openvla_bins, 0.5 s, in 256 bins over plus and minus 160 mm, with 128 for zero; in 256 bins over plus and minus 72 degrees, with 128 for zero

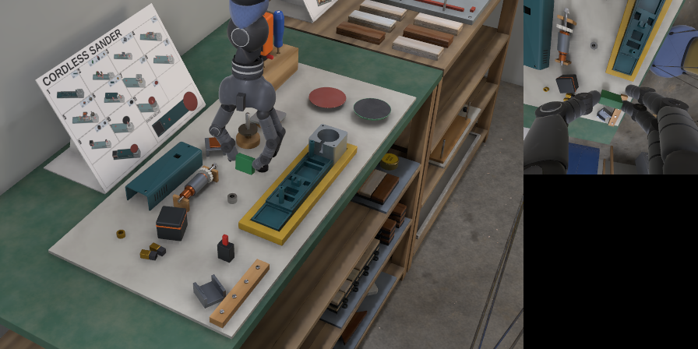R -31 -41 1548, -2 85 53, 96 16 -21, 36, tips 0 -28 176, 15 34 178, -15 27 178. Base. Camera 1158, 0 -77 -63

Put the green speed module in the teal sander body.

187 132 195 124 127 128 36 128 128 128 128 128 128 128 128 128 128 128 128
